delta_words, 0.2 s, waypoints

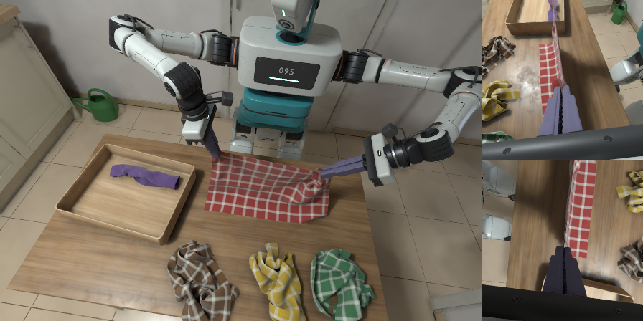R -41 576 450, 26 97 1, -17 5 -98, 2. L 284 581 397, -69 71 16, 16 -6 99, 2. Base. Camera 800, 5 80 59, 100 -6 0

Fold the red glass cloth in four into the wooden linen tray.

R right 3 down 14 away 18 tipaway 1 close 1 L right 4 down 15 away 17 tipaway 1 close 2 B500500500
